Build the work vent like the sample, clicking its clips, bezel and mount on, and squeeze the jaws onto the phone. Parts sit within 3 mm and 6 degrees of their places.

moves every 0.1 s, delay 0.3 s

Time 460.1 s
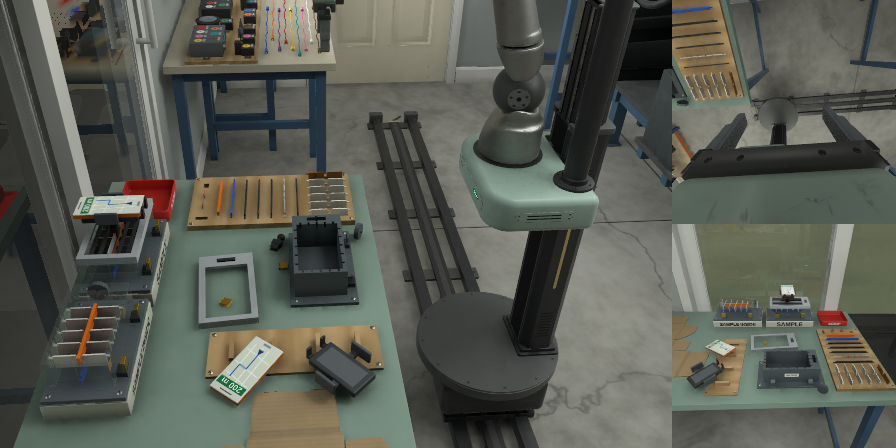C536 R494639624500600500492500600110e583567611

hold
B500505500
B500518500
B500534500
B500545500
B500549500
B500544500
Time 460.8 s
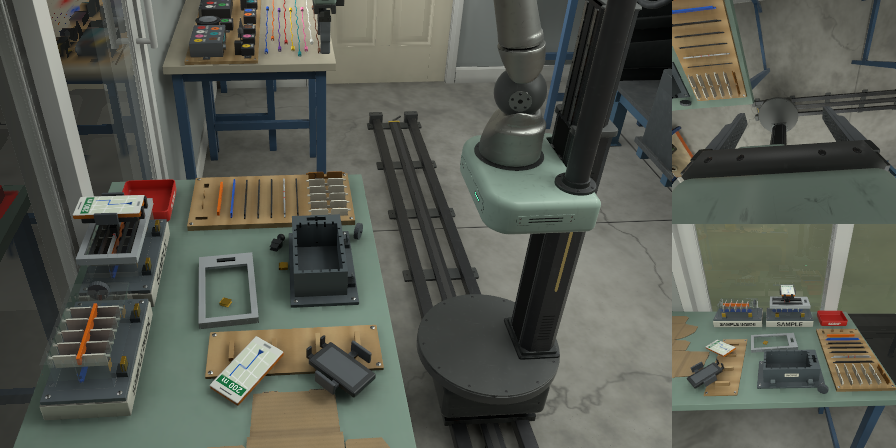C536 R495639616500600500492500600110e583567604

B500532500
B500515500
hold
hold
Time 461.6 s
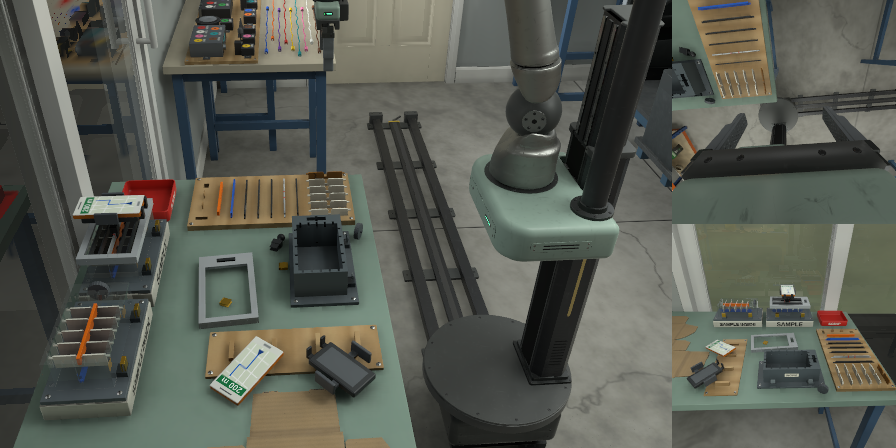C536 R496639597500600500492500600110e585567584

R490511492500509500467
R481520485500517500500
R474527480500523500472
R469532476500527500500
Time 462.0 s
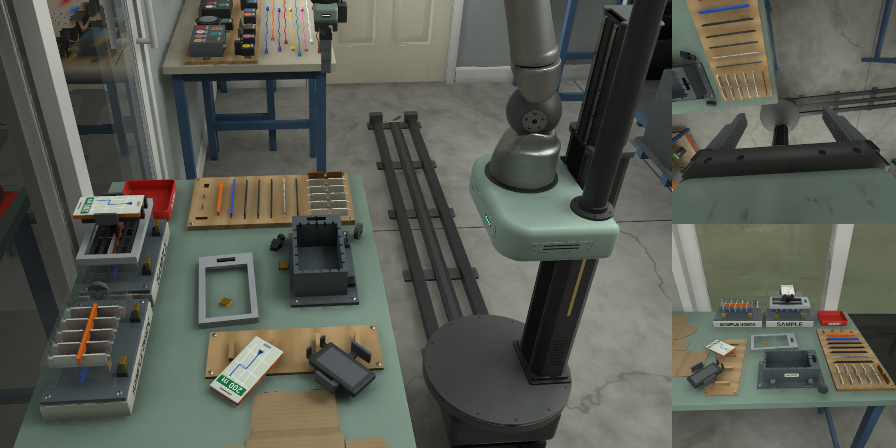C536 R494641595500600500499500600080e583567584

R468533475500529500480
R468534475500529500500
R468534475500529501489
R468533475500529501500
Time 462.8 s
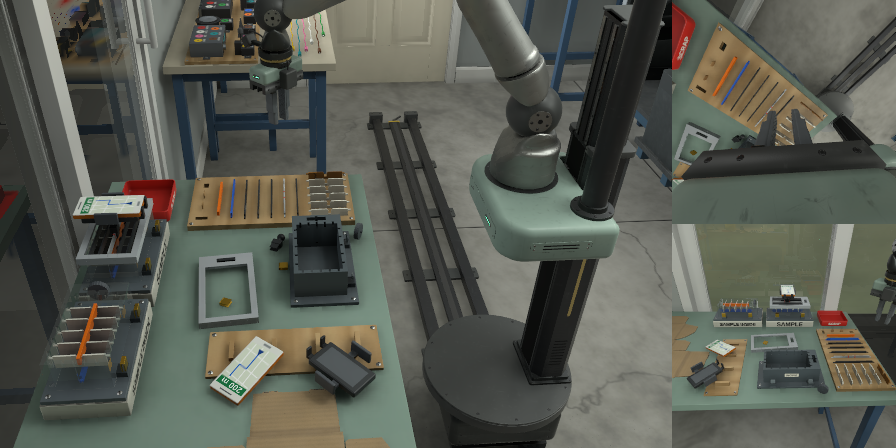C536 R467669574500600500574500568016e553582577

R468534475500528501500
R470532477500527501500
R474530480500523501500
R484524488500514501500
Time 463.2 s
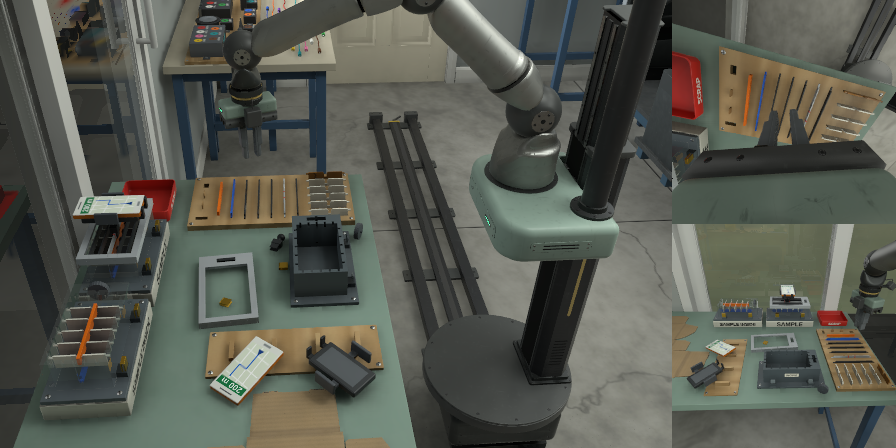C536 R453684563501600500595499530016e538596569

R494516495
R499507500
R500502500499500500500
hold
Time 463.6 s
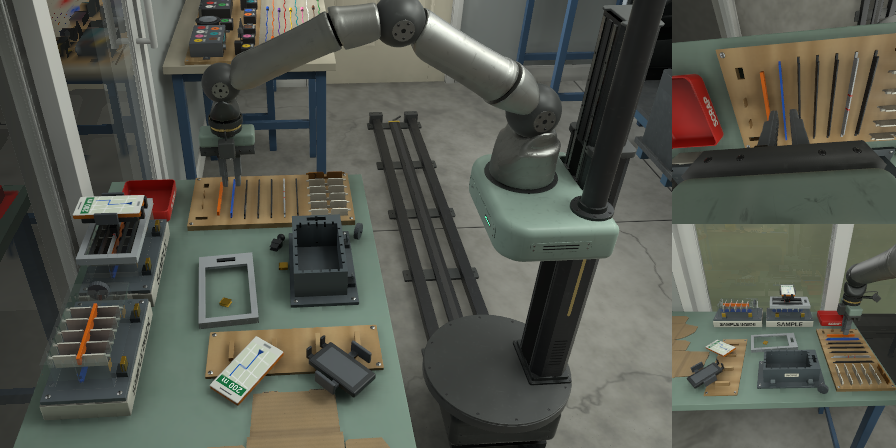C536 R445695557500600501600500508016e530606564

R500500501
hold
hold
R501506500501501500500
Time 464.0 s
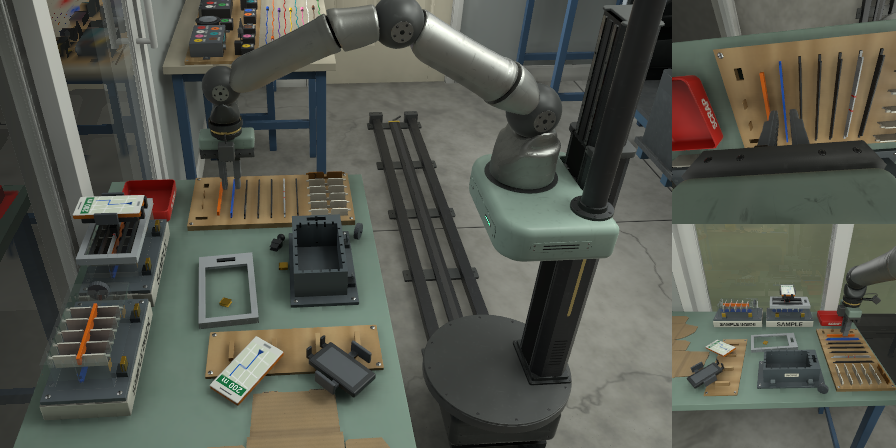C536 R445695557500600500600500508016e530606565

R501511499
R500514499
R500514500
R500511500
R500506500
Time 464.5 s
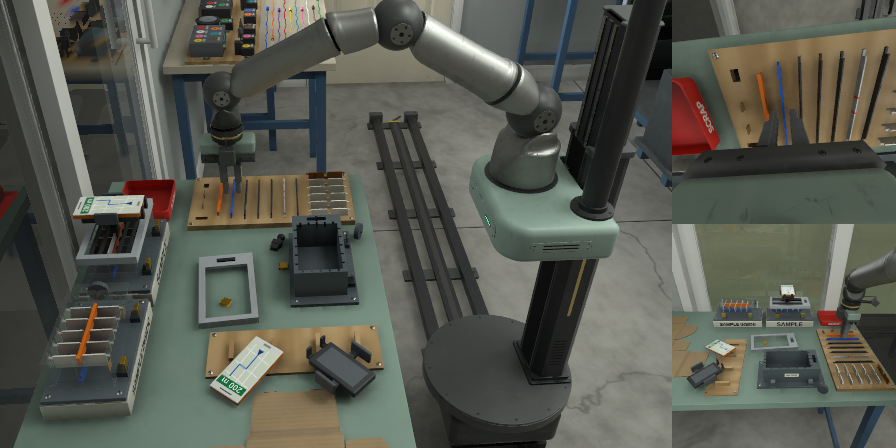C536 R446699557500600501600500507016e529608564

R500503500
hold
hold
R500500500500500500484
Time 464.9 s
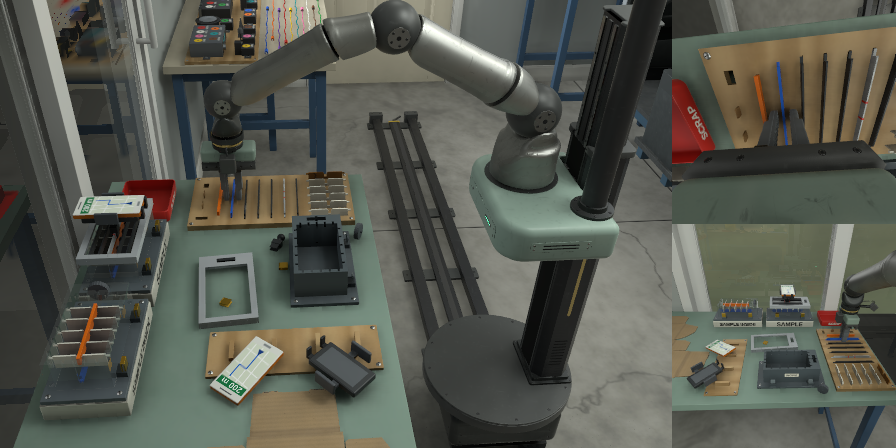C536 R446703557500600501600500507016e529609564

hold
hold
hold
hold
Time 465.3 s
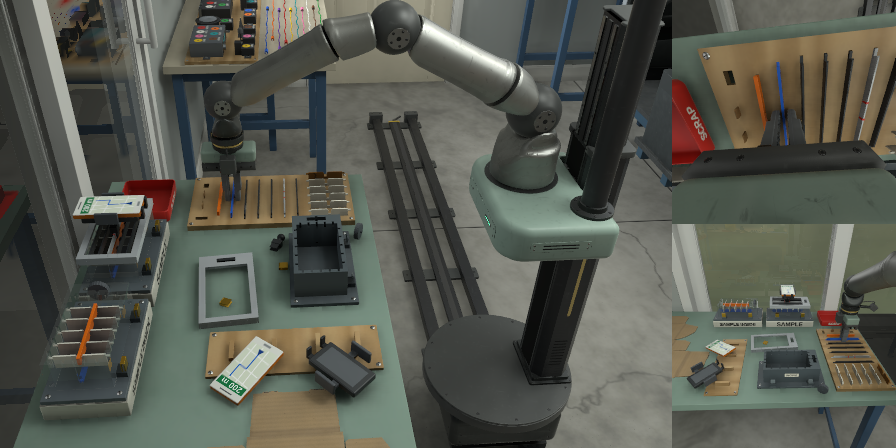C536 R446703557500600501600500507002e529609564

hold
R500494500
R501488498
R508481491
R515478482
R523478473
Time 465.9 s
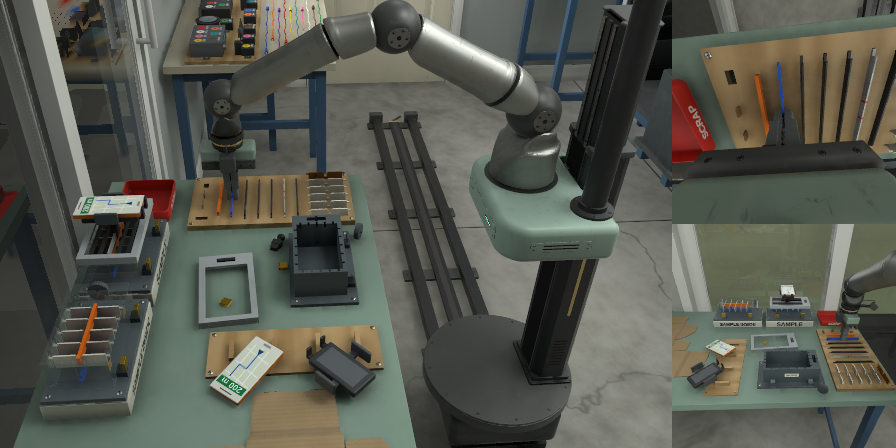C536 R446700557500600500600500507002e529608564

R528481467
R530483464
R530485463
R530487463
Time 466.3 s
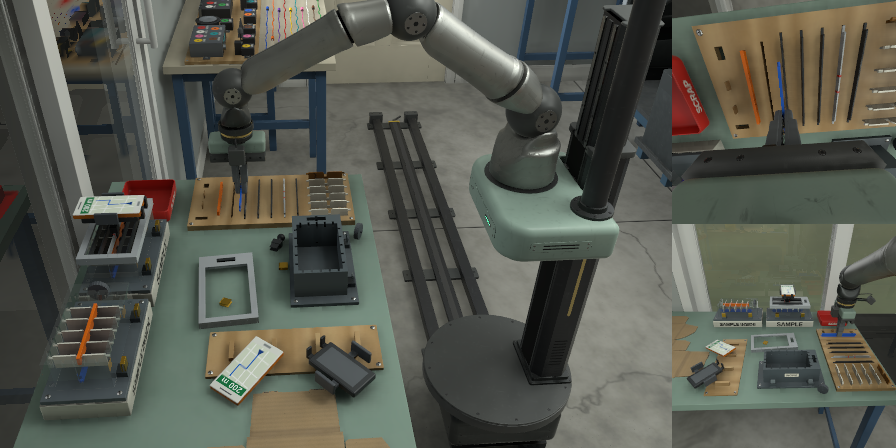C536 R455691546500600500600500507002e538598559

R530489463
R530492464
R531494463
R532497462
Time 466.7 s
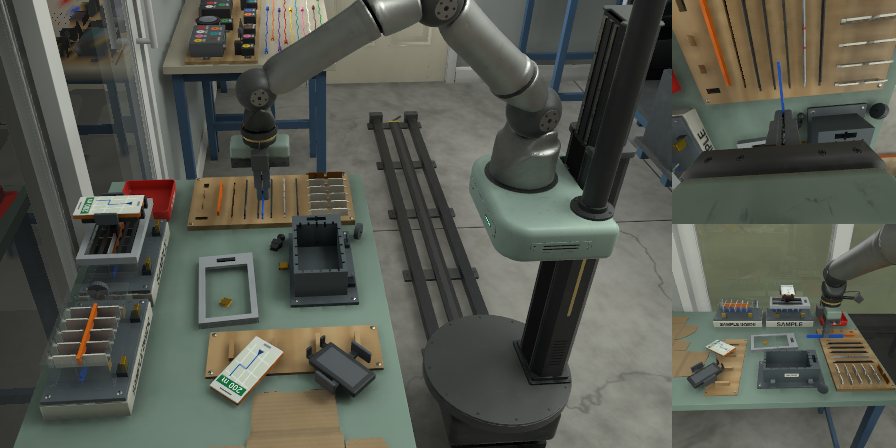C536 R468685529500600501600500507002e548590553

R532499462
R531501462
R530502463
R525505470500499500500
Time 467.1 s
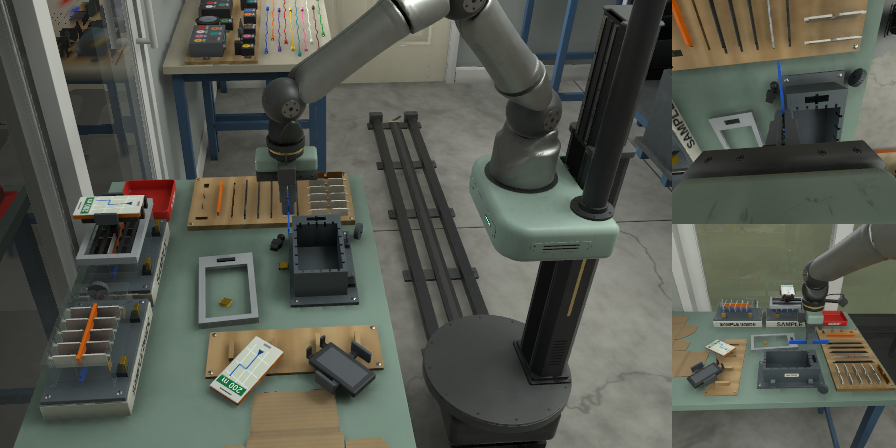C536 R482684513500600501600500507002e557586547

R517508479
R508509490
R503508497
R500505500
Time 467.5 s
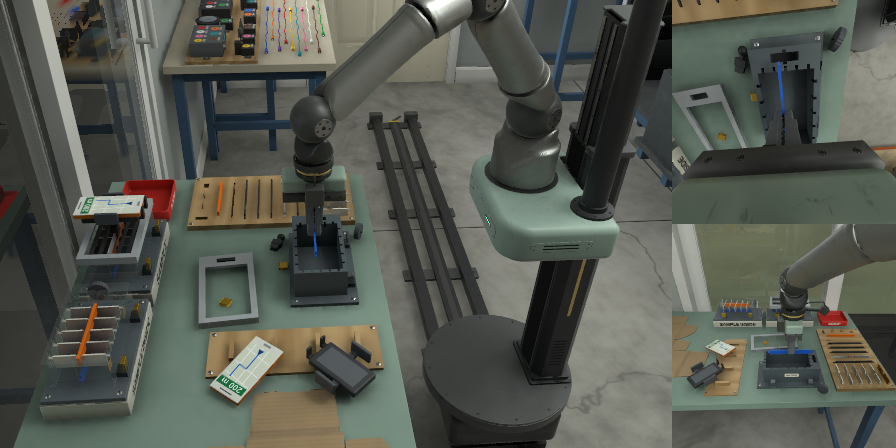C536 R493686500500600501600500508002e562585542

hold
hold
hold
hold
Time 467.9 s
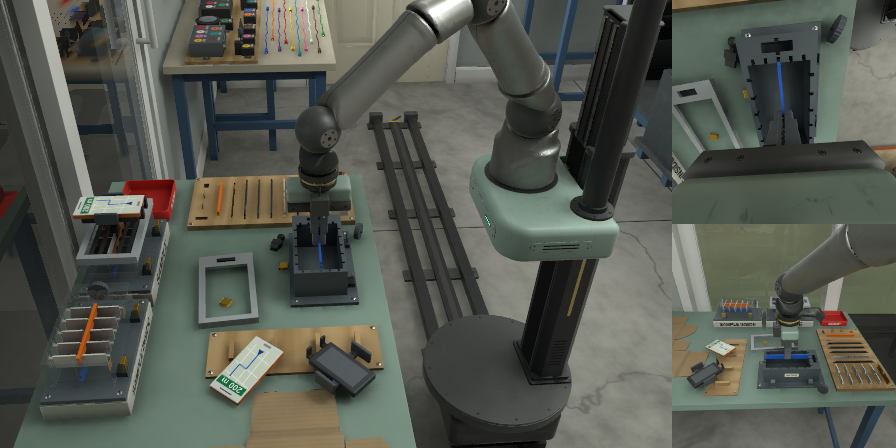C536 R494688499500600501600500508002e561586541

hold
R499502501
R499504502
R500505502
R500504500
R499503500
hold
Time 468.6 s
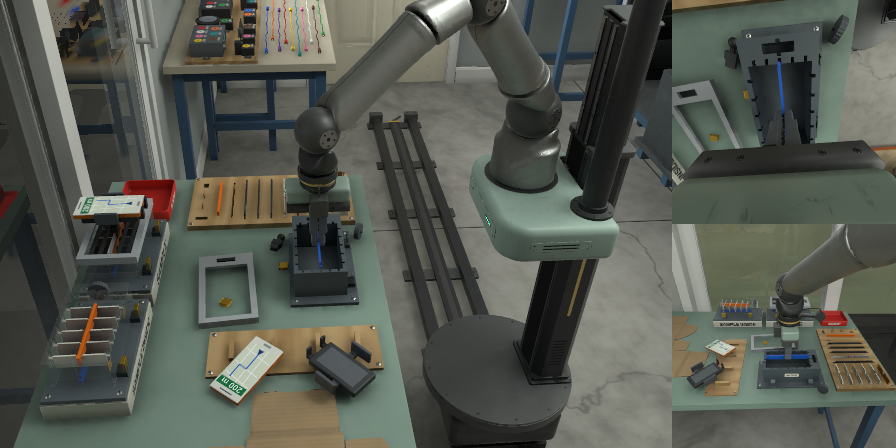C536 R494689499500600501600500508002e561586541

R500501500
R501502499
hold
R500502500
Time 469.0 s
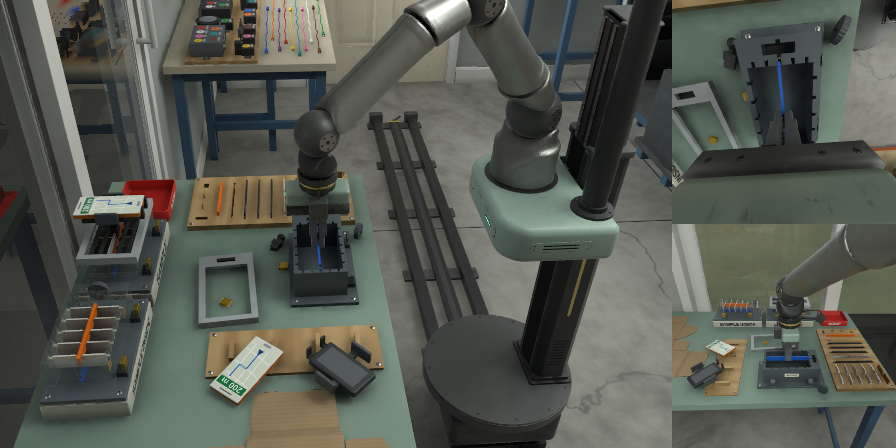C536 R494690499500600501600500508002e560587541

R500502501
R500503500
hold
hold
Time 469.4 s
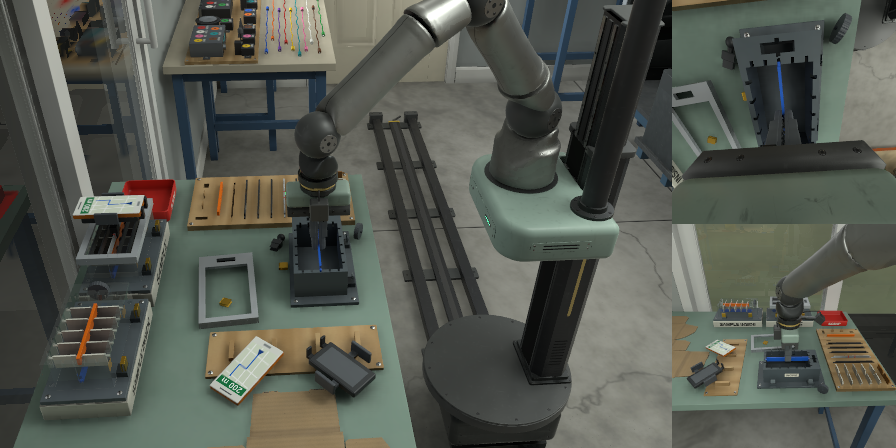C536 R494691499500600501600500508002e560587540

hold
R500499500498500501500
R500499499497500500500
R500501499498500500500
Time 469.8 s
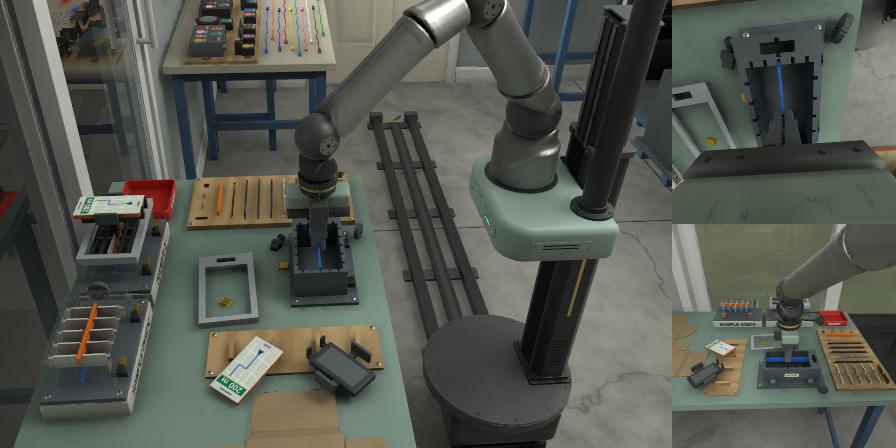C536 R494692499500600501600500508002e560587540

R500503500499500500500
R500502501
R499501502
R500502501501500500500
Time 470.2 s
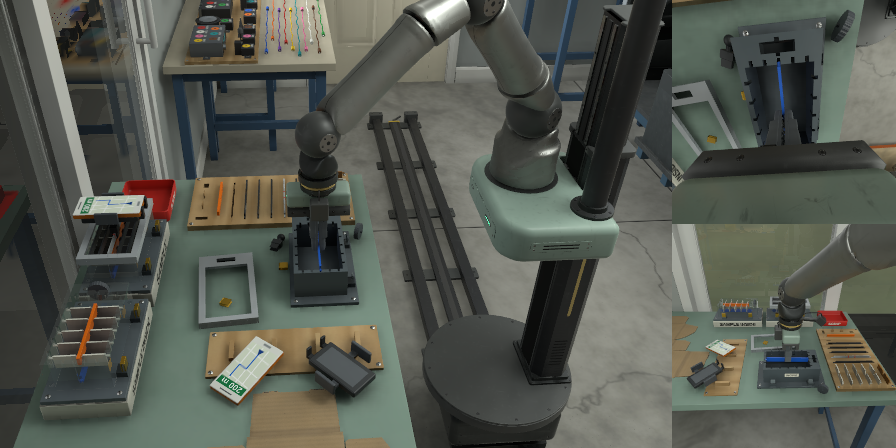C536 R494692499499600498600501508002e560587541

R500503501502500500500
R500503501502500500500
R500502500502500500500
hold
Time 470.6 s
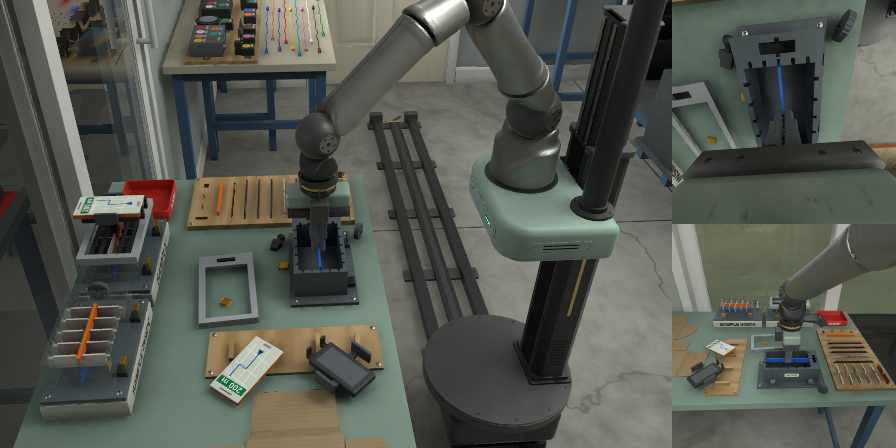C536 R494693499500600498600501508002e560587541

R500501500
hold
hold
R500501500
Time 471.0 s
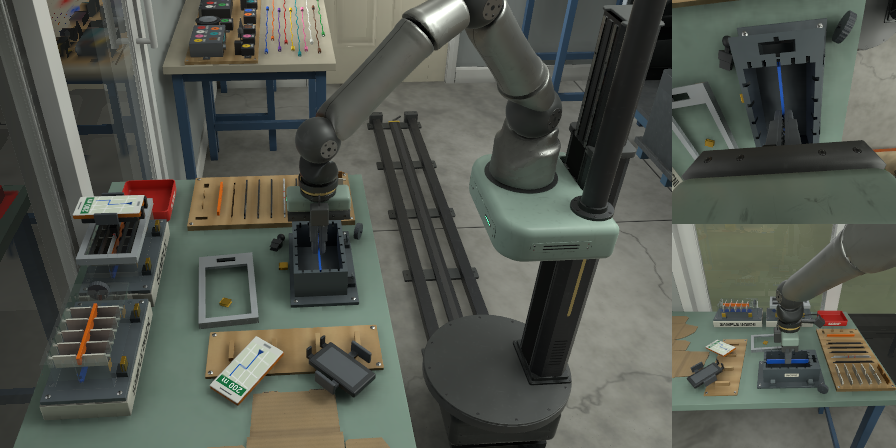C536 R494693499500600501600500508002e560588540

R500503500
R500506500
R500508500
R500510500
R500511500
